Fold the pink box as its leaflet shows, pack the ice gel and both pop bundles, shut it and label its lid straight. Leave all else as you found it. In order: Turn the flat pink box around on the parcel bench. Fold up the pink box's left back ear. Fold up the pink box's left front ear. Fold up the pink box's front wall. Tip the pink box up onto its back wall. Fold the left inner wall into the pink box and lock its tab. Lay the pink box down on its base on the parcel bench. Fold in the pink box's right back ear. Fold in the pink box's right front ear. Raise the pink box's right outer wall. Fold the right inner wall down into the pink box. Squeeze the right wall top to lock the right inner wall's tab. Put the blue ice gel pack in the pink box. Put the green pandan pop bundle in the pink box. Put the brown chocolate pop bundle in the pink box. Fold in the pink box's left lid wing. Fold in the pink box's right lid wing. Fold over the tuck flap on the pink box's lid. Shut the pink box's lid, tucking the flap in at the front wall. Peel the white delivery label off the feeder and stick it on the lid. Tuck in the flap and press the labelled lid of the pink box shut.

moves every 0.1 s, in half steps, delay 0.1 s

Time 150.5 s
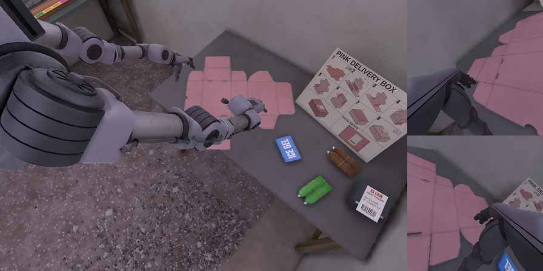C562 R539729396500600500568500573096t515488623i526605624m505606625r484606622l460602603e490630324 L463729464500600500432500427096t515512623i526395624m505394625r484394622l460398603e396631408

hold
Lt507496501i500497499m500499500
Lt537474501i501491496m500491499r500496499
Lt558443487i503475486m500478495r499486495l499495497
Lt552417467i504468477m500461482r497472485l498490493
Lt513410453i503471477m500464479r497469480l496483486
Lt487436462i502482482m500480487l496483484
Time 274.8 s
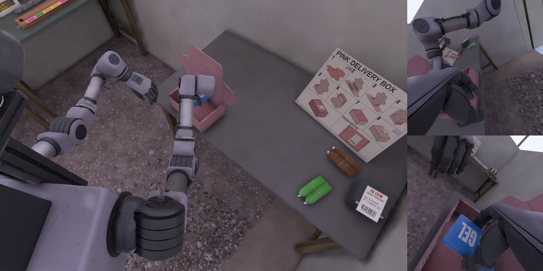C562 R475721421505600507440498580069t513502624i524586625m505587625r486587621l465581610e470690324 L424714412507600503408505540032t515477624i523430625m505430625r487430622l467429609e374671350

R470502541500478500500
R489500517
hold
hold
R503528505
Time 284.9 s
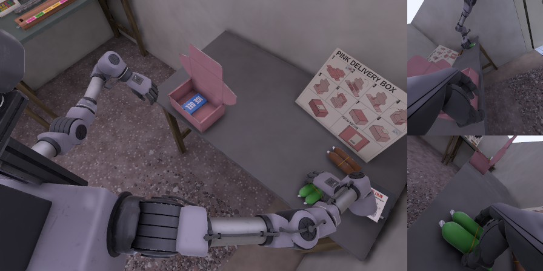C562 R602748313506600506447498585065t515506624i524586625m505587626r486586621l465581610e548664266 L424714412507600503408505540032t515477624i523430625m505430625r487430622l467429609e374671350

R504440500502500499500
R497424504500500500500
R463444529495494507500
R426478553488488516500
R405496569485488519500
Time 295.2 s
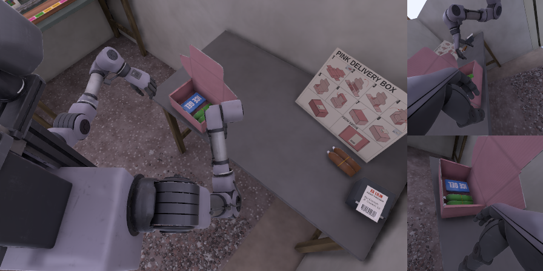C562 R514723376497597478508522597089t515494625i525599625m505599625r485599621l461597606e509706290 L422714420506600503406505534032t515477624i523430625m505430625r487430622l467429609e376671355

R589518471494536489500
R600522474494534489500
R607522479494532489500
R609524483494528489500
R610524485496524488500
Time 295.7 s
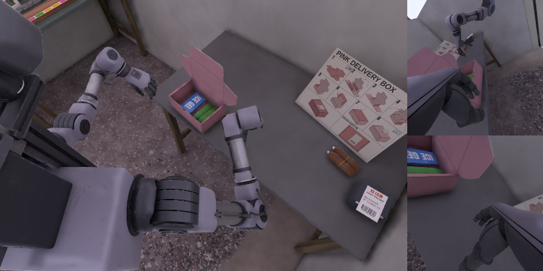C562 R543729368498596473540526588089t515494625i525599625m505599625r485599621l461597606e529696281 L422714420506600504406505534032t515477624i523430625m505430625r487430622l467429609e376671355

R609524487497520490500
R609522487499518494500
R613518487500516496500
R612516486500516496500
R613514483502516495500
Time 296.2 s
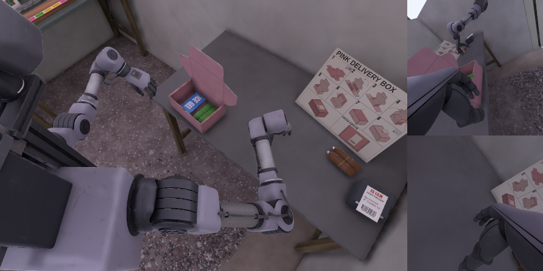C562 R572735364498596471555525580089t515494625i525599625m505599625r485599621l461597606e543683277 L423714420506600504406505534032t515477624i523430625m505430625r487430622l467429609e376671355

R610512480504516495500
R610508478505516497500
R609504476507516496500
R610500473509516495500
R611498470511516494500
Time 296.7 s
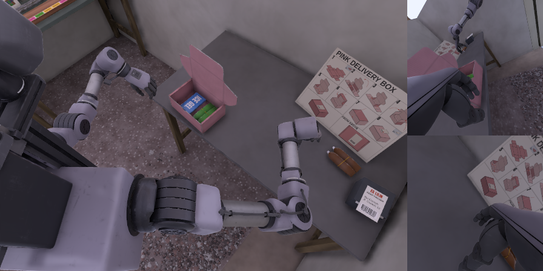C562 R598736358497597476566520573089t515494625i525599625m505599625r485599621l461597606e551672276 L422714420506600504406505534032t515477624i523430625m505430625r487430622l467429609e376671355

R611494466512516493500
R606490464511516492500
R605486460512516489500
R603486459514516488500
R600482454516516487500
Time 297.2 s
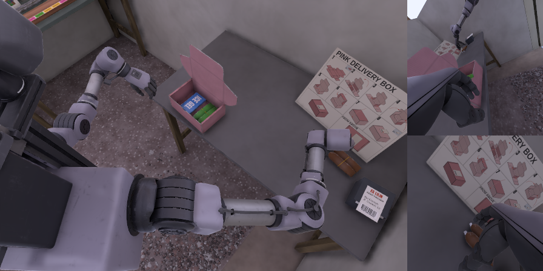C562 R628733347503599489578505563089t515494625i525599625m505599625r485599621l461597606e555665277 L422714420506600504406505534032t515477624i523430625m505430625r487430622l467429609e376671355

R594480455516514487500
R559486471511510492500
R521496489504504495500
hold
R498502501
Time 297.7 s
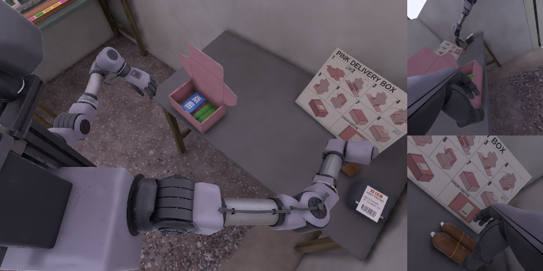C562 R639730342507600495581497559089t515494625i525599625m505599625r485599621l461597606e556663277 L422714420506600504406505534032t515477624i523430625m505430625r487430622l467429609e376671355

hold
hold
R503530501
R504558503500502500500
R500576504
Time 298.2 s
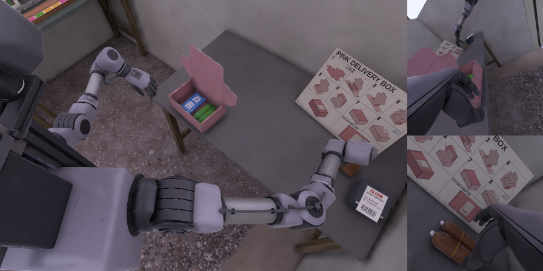C562 R639736342507600495581497558089t515494625i525599625m505599625r485599621l461597606e553668282 L423714419506600504406505534032t515477624i523430625m505430625r487430622l467429609e376671355

R502572504
R502556504
R499536503
R498518501
hold
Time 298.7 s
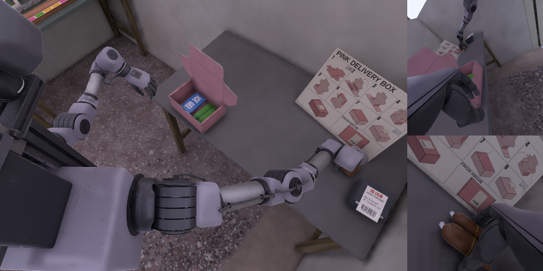C562 R639749343507600495581497558089t515494625i525599625m505599625r485599621l461597606e547673298 L422714420506600504406505534032t515477624i523430625m505430625r487430622l467429609e376671355

hold
Ri500498500m500498500r500498500l500499501
Rt500504500i500495500m500495500r501494500l501496502
Rt500508500i499492500m500492500r501491500l501493503
Rt500510500i499490500m500490500r501489500l502492503
Rt500510500i499490500m500490500r501494500l502491502
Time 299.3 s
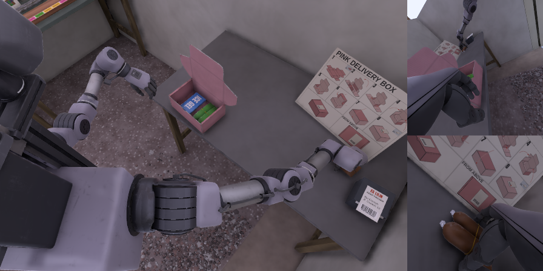C562 R639749343508600494581497558078t515499625i525592625m505593625r485592621l463592608e547673298 L422714420506600504406505534032t515477624i523430625m505430625r487430622l467429609e376671355

Rt500509500i500495500m500495500r501495500l501496501
Rt500503500i500501500m500500499r500496500l501497500
Rt501500500i500499500m500499500r500495500l501498500
Rt501504500i500496500m500498500r500499500l501496500
Rt501507500m500497500r500499500
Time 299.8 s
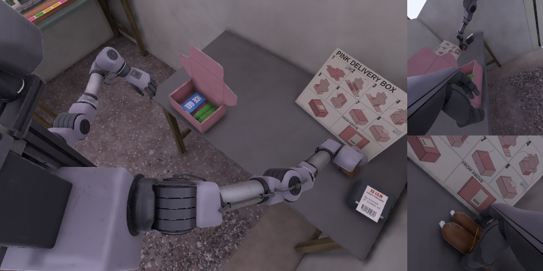C562 R639749343507600494581497558067t515504625i524586625m505587625r486585621l465582610e547673298 L422714420506600504406505534032t515477624i523430625m505430625r487430622l467429609e376671355

Rt500508500i500496500m500497500r500499500
Rt500508500i500496500l500499500
Rt500508500m500497500l500499500
Ri500496500r500498500
Rl500499500
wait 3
R502486499
R502466499
R504440498
R496428505498498501500
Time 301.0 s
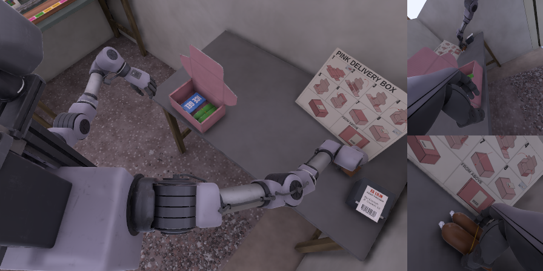C562 R639743342508600494582497558065t515505624i524585625m505586625r486585621l465580610e550672289 L422714419506600503406505534032t515477624i523430625m505430625r487430622l467429609e376671355

R461450525491490505500
R423488543483484507500
R399510549481480508500
R396508546480480506500
R397502541482480505500
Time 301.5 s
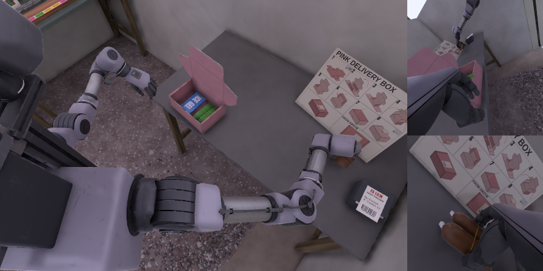C562 R620738351505598482573509568065t515505624i524585625m505586625r486585621l465580610e551672280 L422714420506600503406505534032t515477624i523430625m505430625r487430622l467429609e376671355

R400500537486482503500
R396498535488482504500
R393496532488482504500
R392492530491484505500
R394490527493484504500
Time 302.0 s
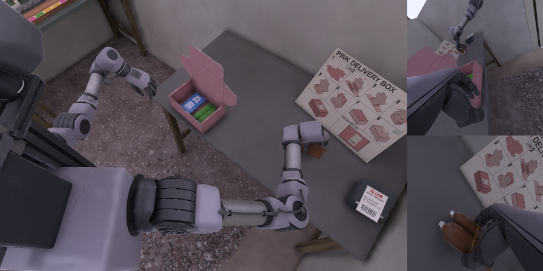C562 R596738359506596473563518576065t515505624i524585625m505586625r486585621l465580610e547679278 L422714420506600503406505534032t515477624i523430625m505430625r487430622l467429609e376671355

R393488525495484503500
R394488522496486505500
R393484521498486505500
R393482521499484507500
R394482518500484509500
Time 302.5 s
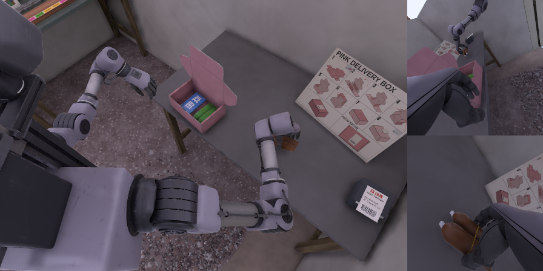C562 R568735366507595470551522583065t515505624i524585625m505586625r486585621l465580610e538688279 L422714420506600503406505534032t515477624i523430625m505430625r487430622l467429609e376671355

R394480518502484508500
R394478518503482510500
R392478519504478512500
R398476520504476512500
R398476520503474514500
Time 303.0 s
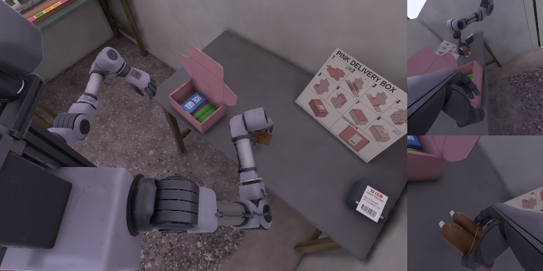C562 R538730371505597474532523592065t515505624i524585625m505586625r486585621l465580610e524699283 L422714420506600503406505534032t515477624i523430625m505430625r487430622l467429609e376671355

R395476524504472516500
R398476529506470515500
R401474535508468514500
R410476539508466514500
R416478547508464511500
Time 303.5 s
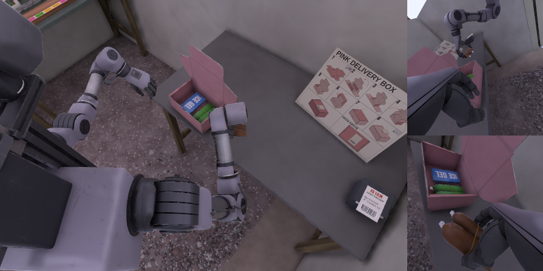C562 R512724380499598480503520598065t515505624i524585625m505586625r486585621l465580610e505706293 L422714420506600503406505534032t515477624i523430625m505430625r487430622l467429609e376671355

R423478555510464510500
R428482561509466509500
R434484567511464508500
R435490573512464505500
R435494578512464505500
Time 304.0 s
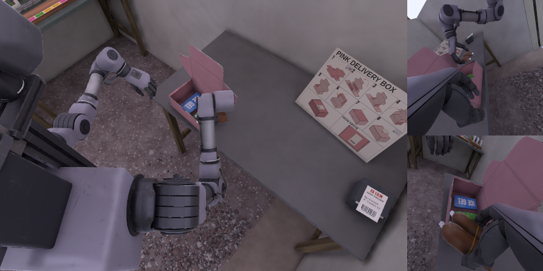C562 R495720395497599488473511596065t515505624i524585625m505586625r486585621l465580610e490705310 L422714420506600504406505534032t515477624i523430625m505430625r487430622l467429609e376671355

R436500579513466502500
R436502584515466499500
R442504583518468495500
R443504585520468491500
R447504580520470487500
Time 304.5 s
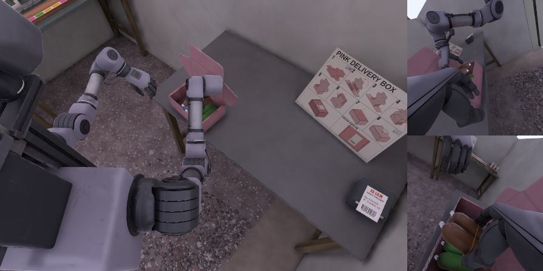C562 R478721419502600502442500582065t515505624i524585625m505586625r486585621l465580610e478697326 L422714420506600504406505534032t515477624i523430625m505430625r487430622l467429609e376671355

R452502571519474485500
R469500544513484491500
hold
hold
hold
